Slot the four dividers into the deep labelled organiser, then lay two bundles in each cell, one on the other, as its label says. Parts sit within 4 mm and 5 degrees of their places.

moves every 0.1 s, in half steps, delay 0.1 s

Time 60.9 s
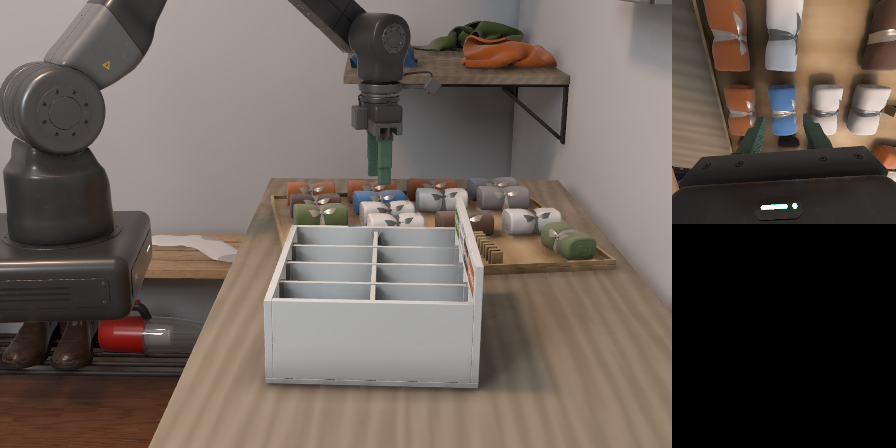C516 R519589619500600500521500402054e458464598

hold
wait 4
R499498496
R498498494
hold
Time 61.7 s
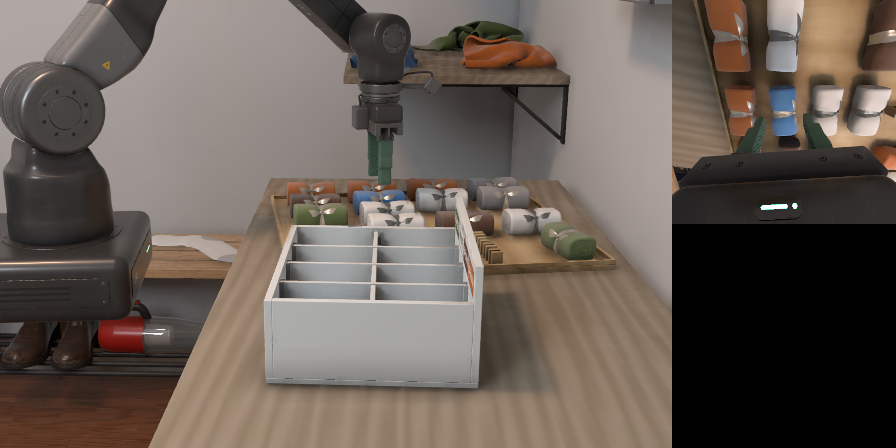C516 R519589619500600500521500402054e458464597

hold
hold
R498518501500502500500
R498536501500504500500
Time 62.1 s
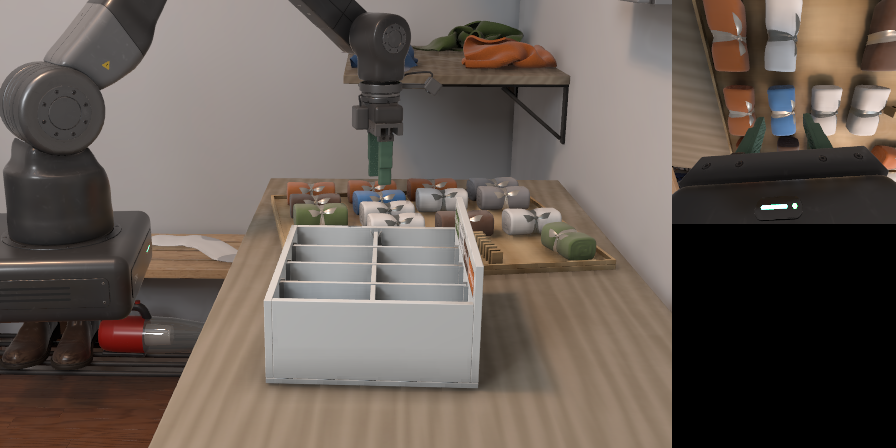C516 R519590619500600500521500402054e459464598

R498536499
R498526499500500500461
R498512499
R499504498
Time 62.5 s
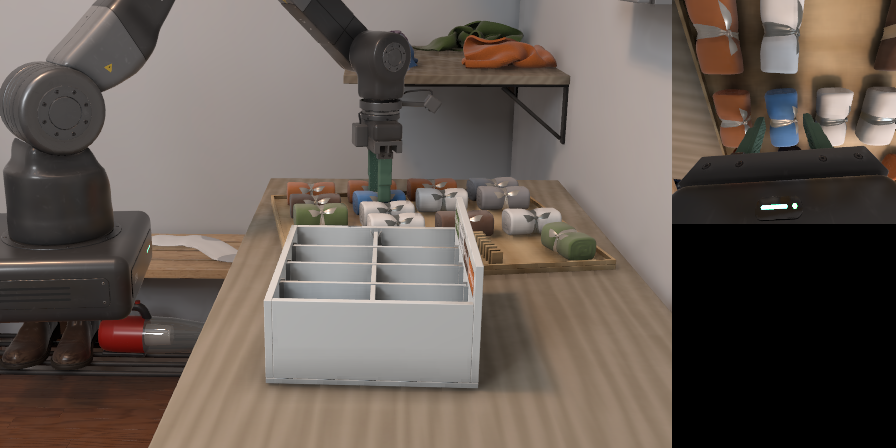C516 R519596619500600500520500402054e462467600

hold
hold
hold
hold
hold
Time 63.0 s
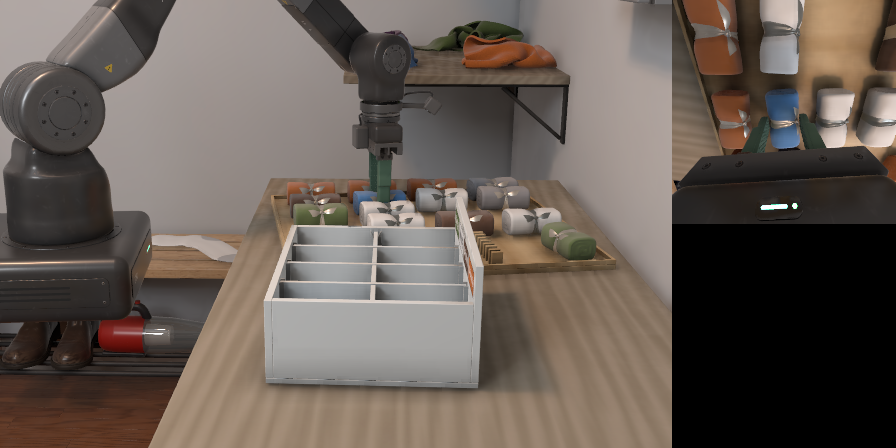C516 R519597619500600500520500402043e462468600

R498472499
R498442499
R496418495
R496408487
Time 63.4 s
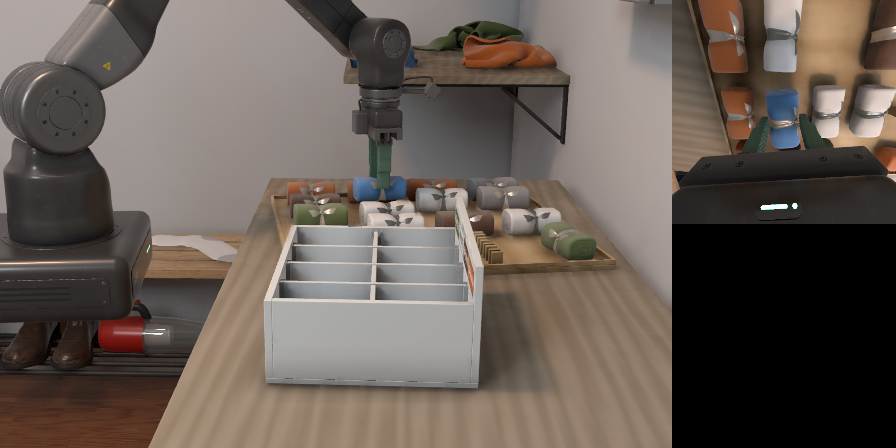C516 R519586619500600500520500402043e456462596

R493424456500502500500
R487452422500504500500
R483476403500506500500
R483490396500506500500
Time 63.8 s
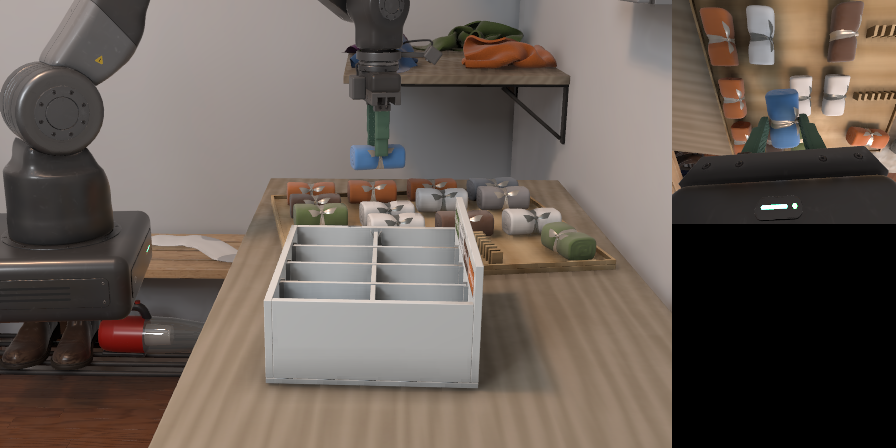C516 R517574604500600500517500401043e449455586

R483496396498506501500
R483496396498504501500
R483496396500504500500
R481496395500506500500
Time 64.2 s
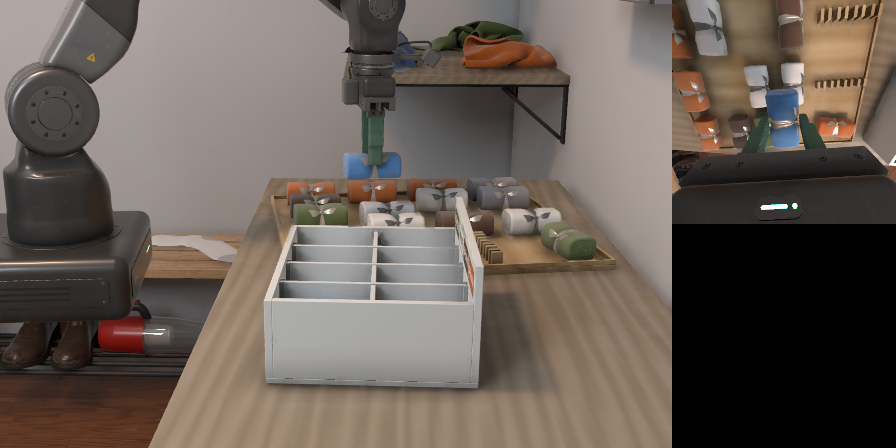C516 R513574582500600501513501401043e447451575

R481496395498506499500
R483496396498506499500
R484496398
R483496396498504501500
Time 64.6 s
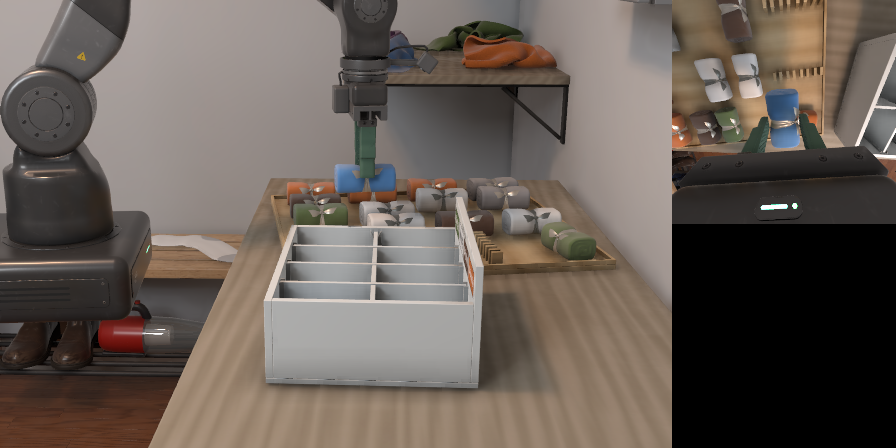C516 R510573559500600501509501400043e444449566

R481496397498506501500
R483496396498506501500
R483498396498506501500
R483498396500504500500
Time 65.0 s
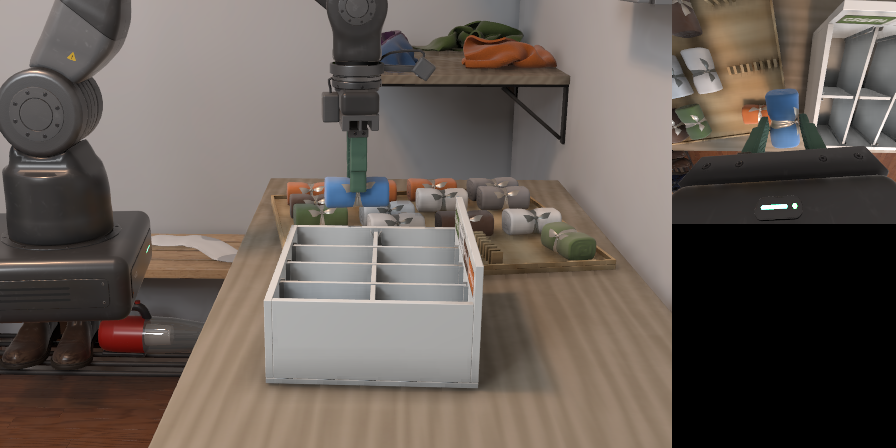C516 R506572536500600500505500400043e444449557

R483498396500504500500
R483500396498506501500
R484502398498506501500
R484500398498506501500
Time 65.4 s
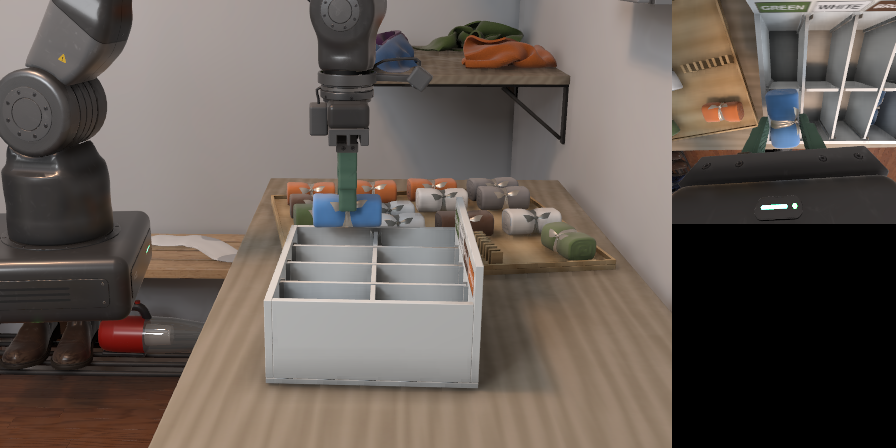C516 R503573513500600501501501400043e445450547

R483500396
R483500396498504499500
R484500398498506499500
R484500400498506501500
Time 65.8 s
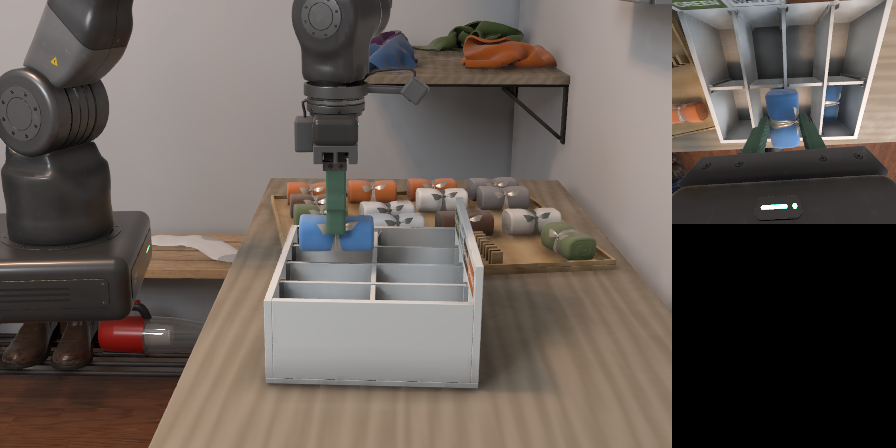C516 R500573490500600500497500400043e447453536

R485500408
R486500421500504500500
R491498442
R494498466
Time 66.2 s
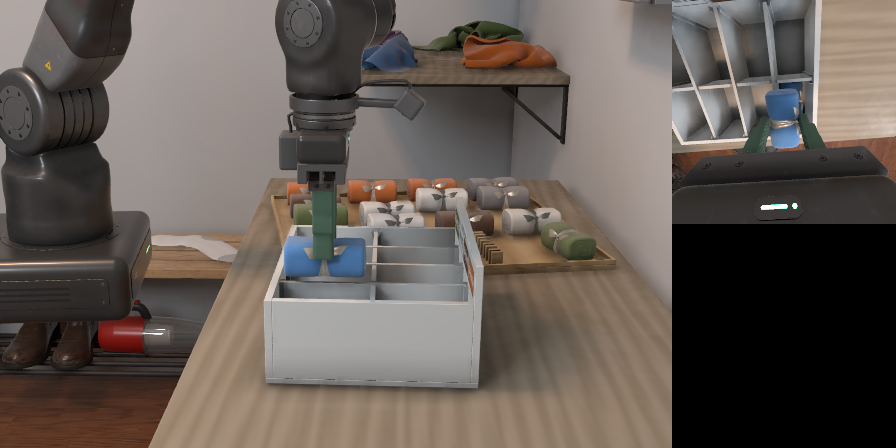C516 R497573472500600501495501400043e449457526

R495498485498502501500
hold
hold
hold
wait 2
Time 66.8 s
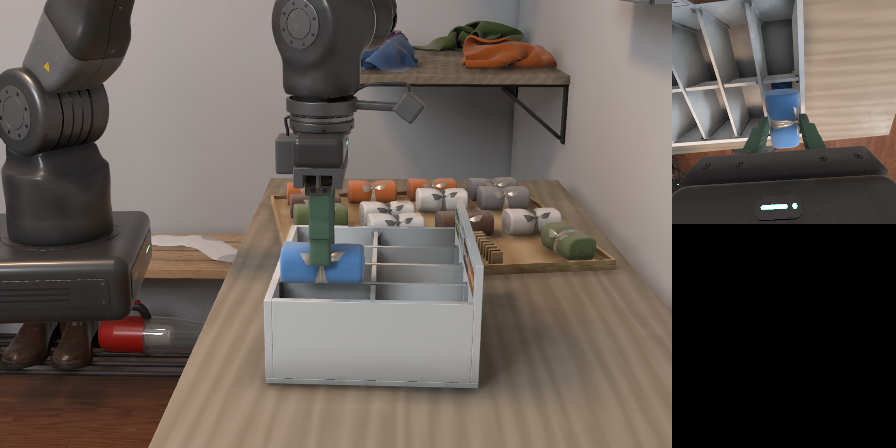C516 R497573470500600500494500400043e449458525

R499498504
hold
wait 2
R497520503
R497538503
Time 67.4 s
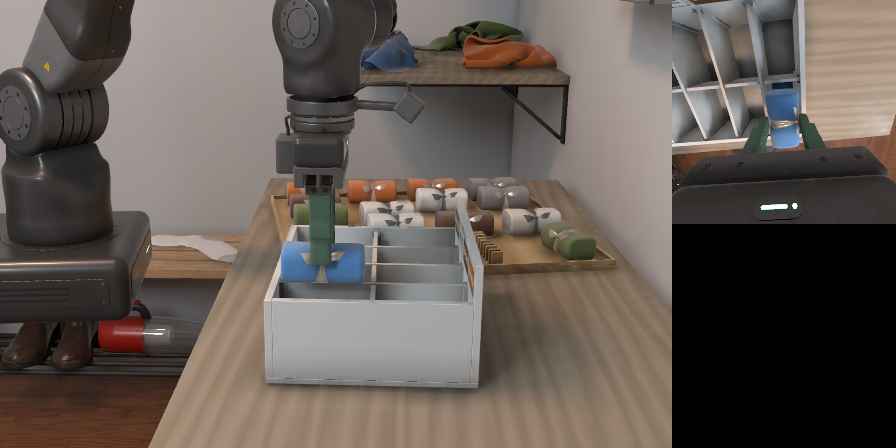C516 R497573470500600500494500400043e450458525

R499538502
R499526502499498498510
R499514502499498498508
R498504501500500500500
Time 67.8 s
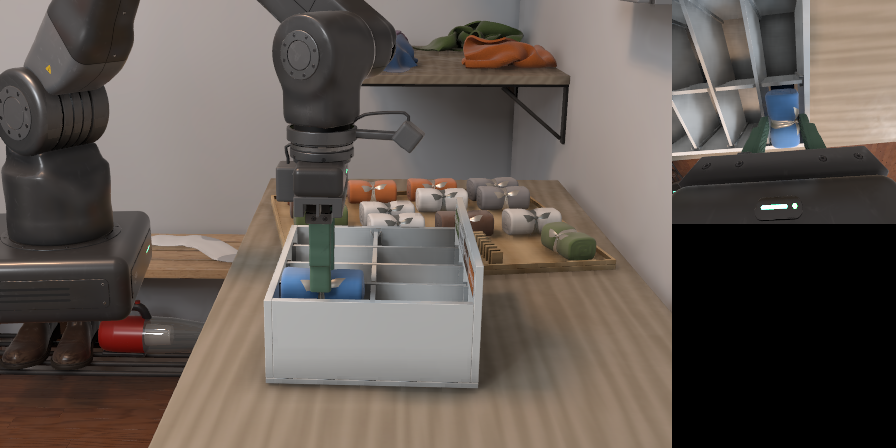C516 R497581470500600500495500400043e452460523

hold
hold
hold
hold
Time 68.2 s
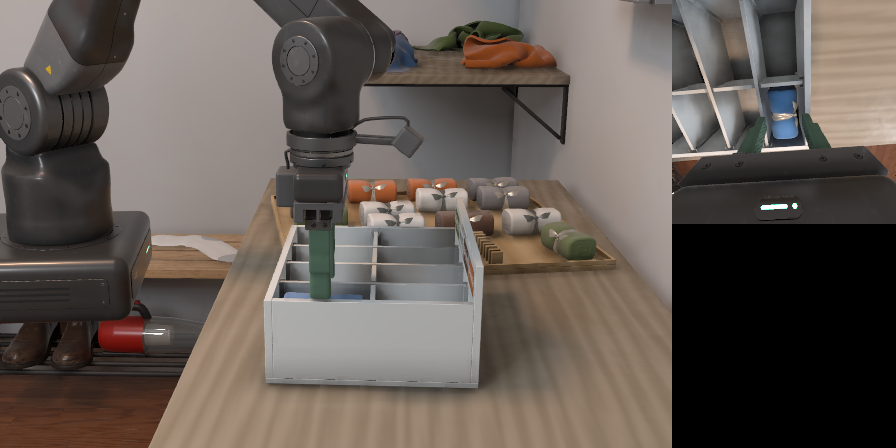C516 R497582470500600500494500400051e453460523

hold
R499472511
R499450525500500500540
R500458561500500500540
R501480592500498500540
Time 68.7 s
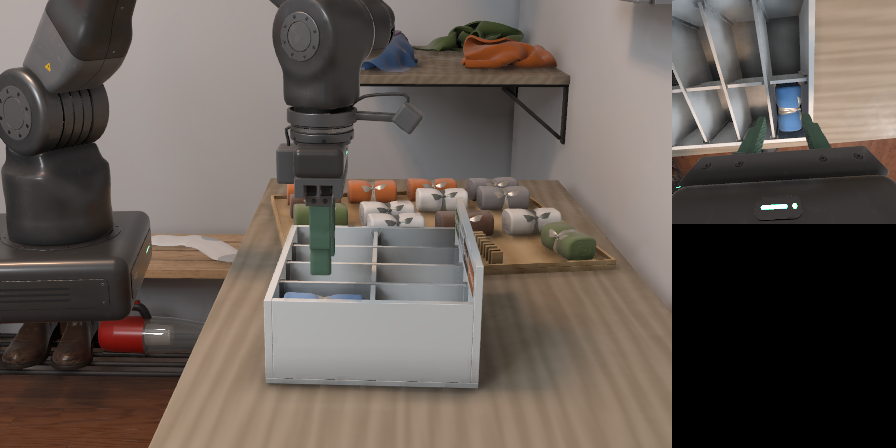C516 R497575477500600500494500400051e449456529

R502496608500498500540
R501504613500498500540
R500508611500498500520
R500506611
